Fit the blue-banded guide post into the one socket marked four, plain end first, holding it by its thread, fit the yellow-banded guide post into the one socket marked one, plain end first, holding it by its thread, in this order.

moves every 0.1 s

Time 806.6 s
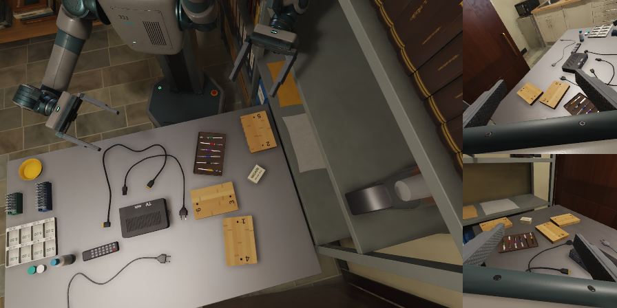C573 R395697330591523466463513408128e297747392 L514661350456534417419525553128e474591402

R500499501 L500499501
B499498495
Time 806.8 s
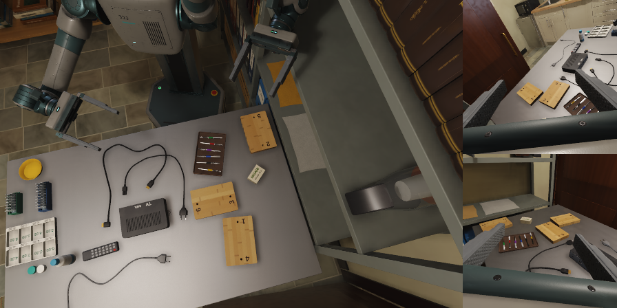C573 R395697330591523466463513408128e297747392 L514661350456534417419525553128e474591402

B495494483
B490489467
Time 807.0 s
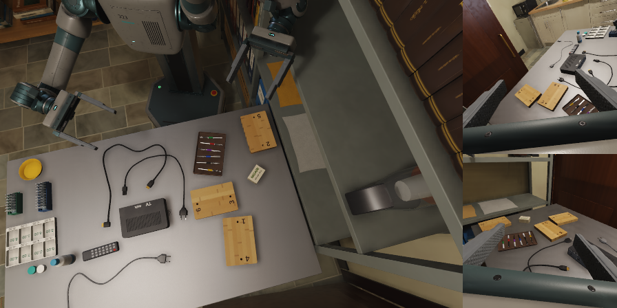C573 R392698331591524465461513409128e295747395 L511661348454534418420525555128e471591401

B486483451
B483479439
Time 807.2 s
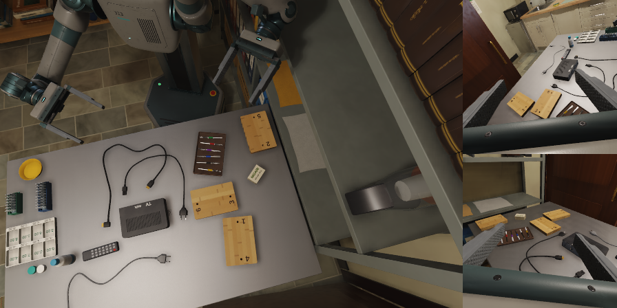C573 R376697338587524457453513413128e287747406 L496661345447534422425525562128e464590401

B480476431
B478475427
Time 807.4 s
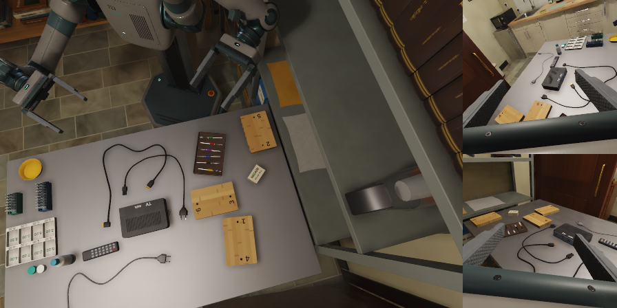C573 R357697347582523448445514418128e277747423 L477661342440534428432525569128e452590401

B479476428
B481479435
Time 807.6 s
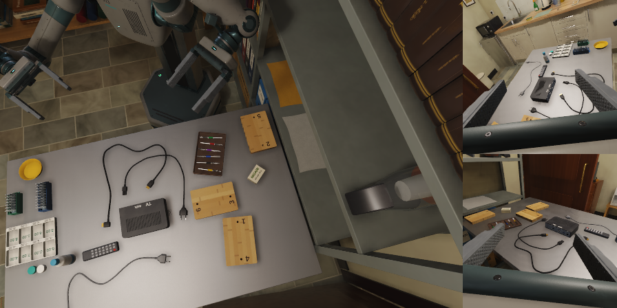C573 R340697359577523440437513424128e268747442 L459661342433534434439525575128e440590402

B484482445
B488486459
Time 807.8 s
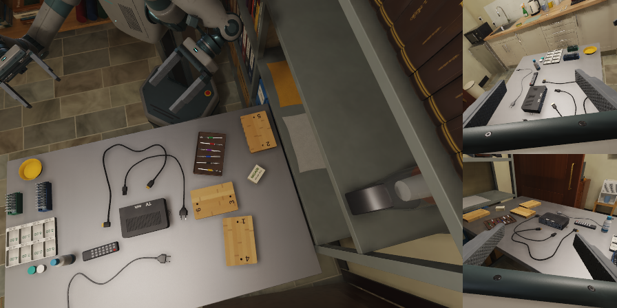C573 R329697368572523435431513429128e262747458 L446661342428534439445525580128e430591404

B494492476
hold
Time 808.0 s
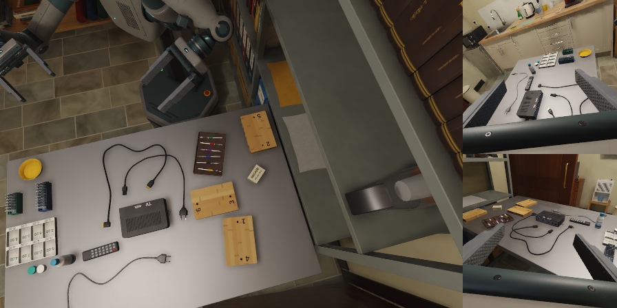C573 R324697372570523433429513431128e260747467 L441660343427534441447526581128e426591405

hold
hold
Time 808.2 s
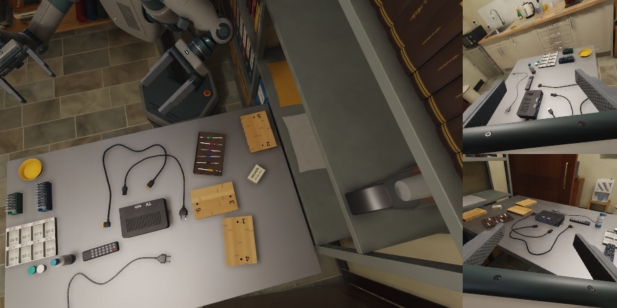C573 R325698370570523433429514431128e260747467 L442661341427534441447525581128e425591405

hold
hold
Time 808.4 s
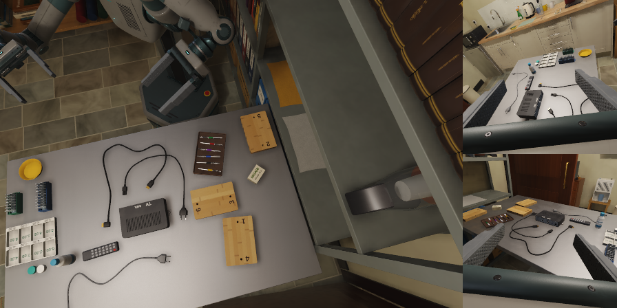C573 R325697371570523433429513431128e260747466 L442661342427534441447525581128e426591405

hold
hold
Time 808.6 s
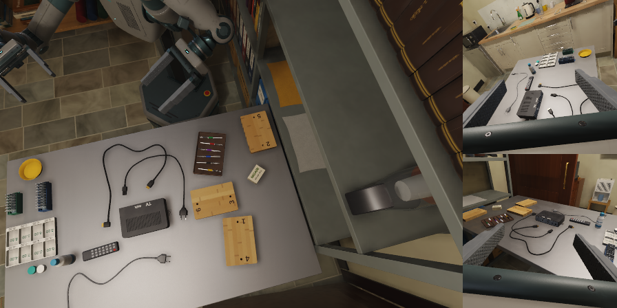C573 R325697371570523433429513431128e260747467 L442661342427534441447525581128e426591405

hold
L501505501498507498500
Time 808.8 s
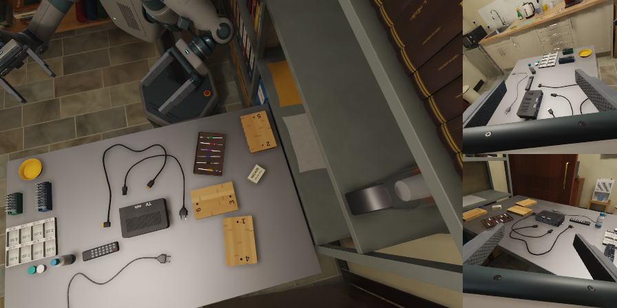C573 R325697371570523433429513431128e260747467 L442661342427534441447525581128e426591405

L500511502495515497500
L500517502493521495500
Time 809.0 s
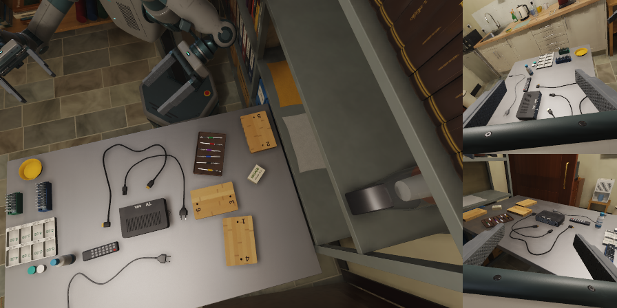C573 R325697371570523433429513431128e260747467 L442662342424534445452527583128e428591404

L501520501492524495497
L502521501492525495500
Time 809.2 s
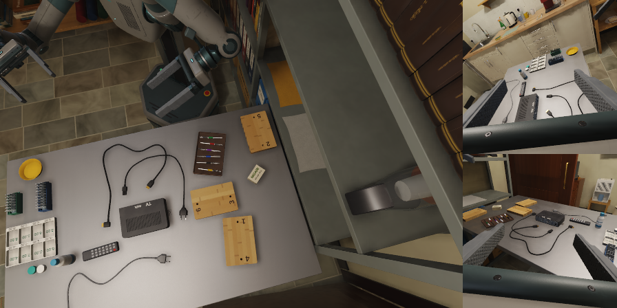C573 R325697371570523433429513431128e260747467 L442665342419535453463532587125e433592400

L502521502492525495497e537509479
L501520503492525494500e535509481
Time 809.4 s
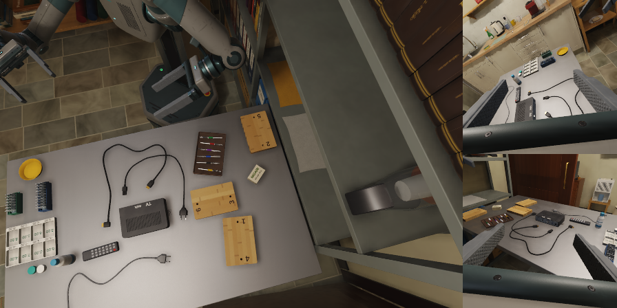C573 R325697371570523433429513431128e260747467 L442669342413535465479537590122e438594396

L502520503492525494497e531510482
L502520503492525494500
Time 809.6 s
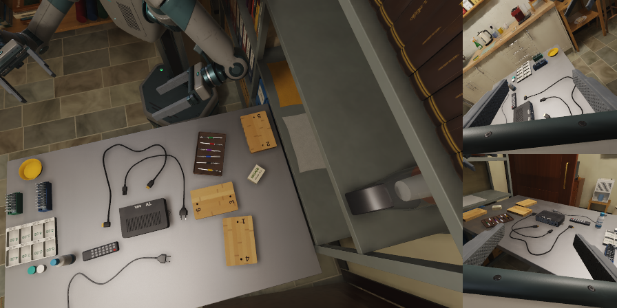C573 R325697371570523433429513431128e260747467 L442672342410537475492542591119e444595394

L502521503492525494497
L502522503492524494500
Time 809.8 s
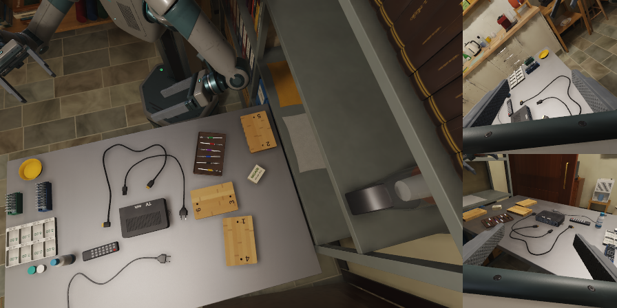C573 R325697371570523433429513431128e260747467 L442676343409539486505545589116e447597390

L503522503492524494496
L504521503492524495500
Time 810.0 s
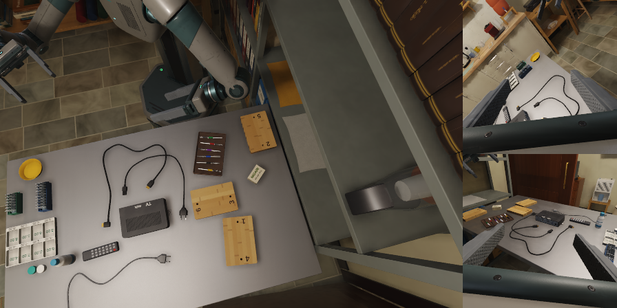C573 R325697371570523433429513431128e260747467 L443679343409541496518548586112e449599387

L504521503492525495496
L504522502491525495500
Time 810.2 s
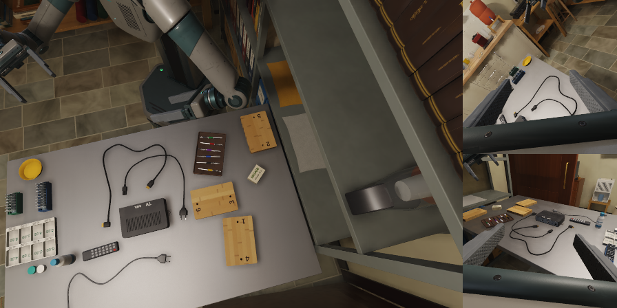C573 R325697371570523433429513431128e260747467 L443682343410544506530551580108e451602384

L504522502491525494495
L505522502492525494500
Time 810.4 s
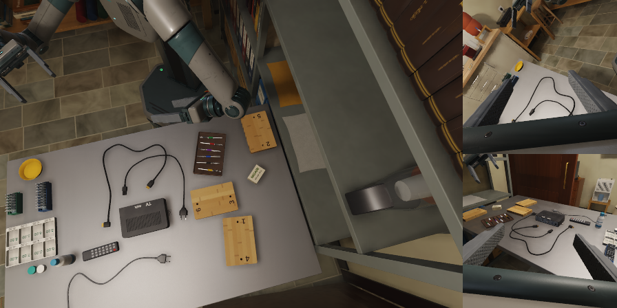C573 R325697371570523433429513431128e260747467 L444686343413547515542554573103e452604381

L506522502492525494496e500516482
L506522502492525494500e499515483
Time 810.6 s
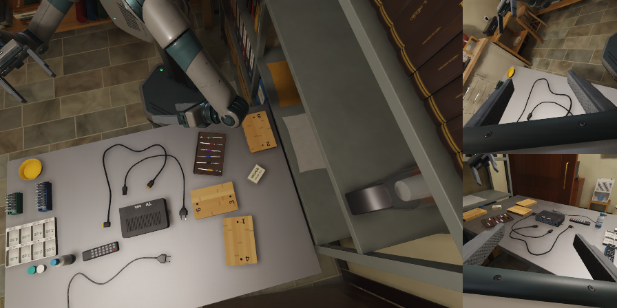C573 R325697371570523433429513431128e260747467 L445689343417550525553555565099e452607378

L506522502492525494495e497515484
L506522501492525494500
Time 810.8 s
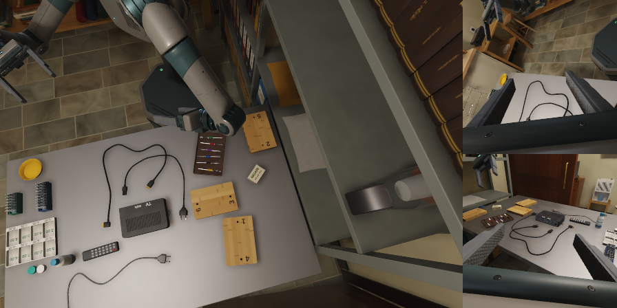C573 R325697371570523433429513431128e260747467 L445692343421553531560556557094e452609375

L506522501492525494495
L506522501492525494500
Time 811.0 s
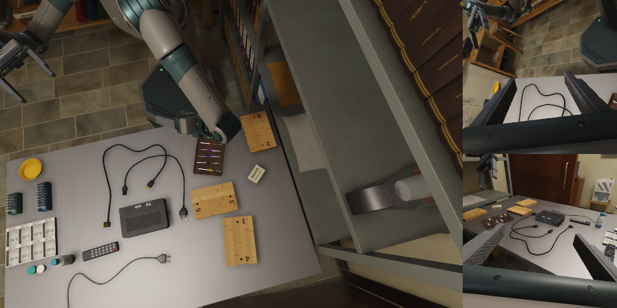C573 R325697371570523433429513431128e260747467 L446696343427557539569556547089e451611373

L507522501491525494495
L508522500491524494500
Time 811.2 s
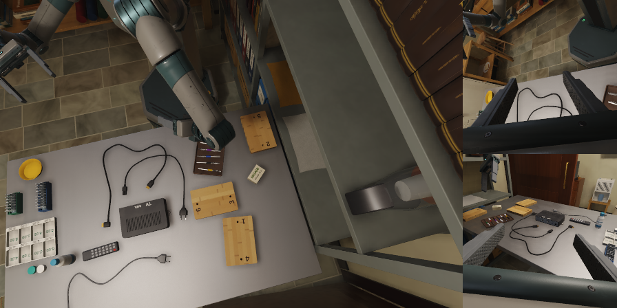C573 R325697371570523433429513431128e260747467 L448700343437562547577555531084e449613371

L508522499491524494495e473516484
L508522499492525494500e465519483
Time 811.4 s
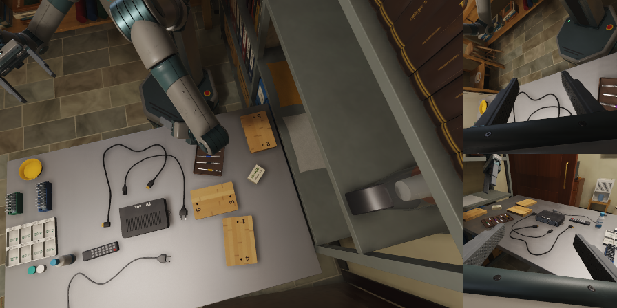C573 R325697371570523433429513431128e260747466 L449703343445566552582554519079e446615369

L507522499492525494495e455523482
L507522499492525494500e449526483
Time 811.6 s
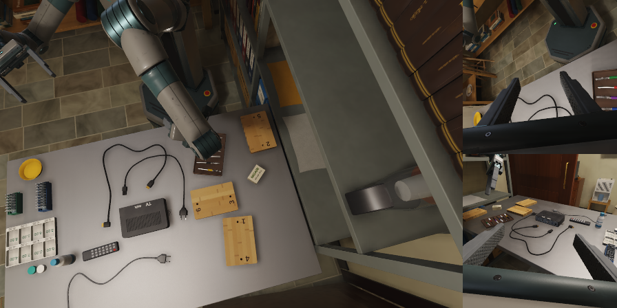C573 R325697371570523433429513431128e260747467 L450706343452568555585552509074e440617367

L508522499492525494496e446528484
L509522498492525494500e448528487
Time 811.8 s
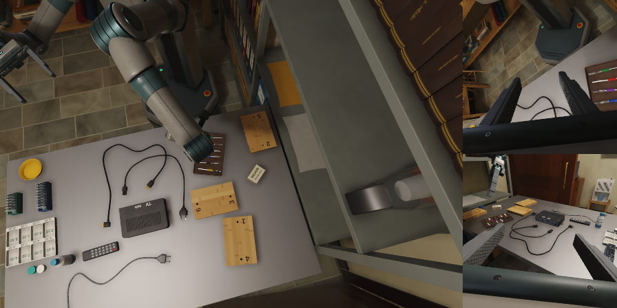C573 R325697371570523433429513431128e260747467 L451710342463573558587549492070e433621365

L509522497492525494495e447529490
L509522497492525494500e446531492
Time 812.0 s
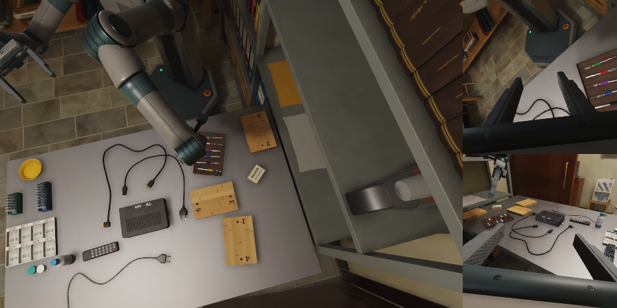C573 R325697371570523433429513431128e260747467 L453714342473576559586546479065e425625363

L508522497492525494496e448529496
L508522496492526493500e448530498
